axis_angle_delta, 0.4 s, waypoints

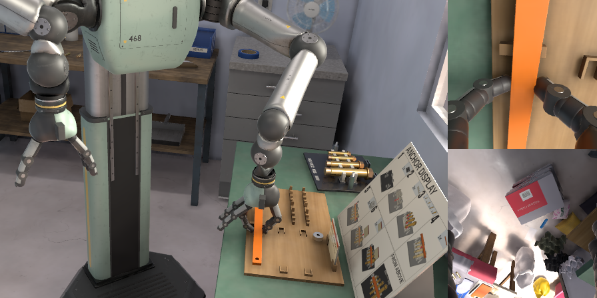R 381 -360 248, 0 0 -100, 0 100 0, 126, tips 0 -75 145, 23 74 147, 0 74 147, -23 74 147. L 520 119 26, -3 6 -100, 63 78 2, 17, tips 0 18 144, 23 -98 133, 0 -16 146, -23 -99 132. Camera 1330 -633 788, -72 54 -44, 57 82 8

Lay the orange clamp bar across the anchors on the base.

right position: 0.0 0.0 0.0; rotation: 0.17 -0.15 0.97 0.1
left position: -0.4 1.1 2.1; rotation: 0.70 -0.67 -0.25 0.1; gripper: 0.2; thumb: 0.0 -1.2 -0.5; index: 0.0 1.0 0.7; middle: 0.0 2.1 -0.9; ring: 0.0 1.0 0.7
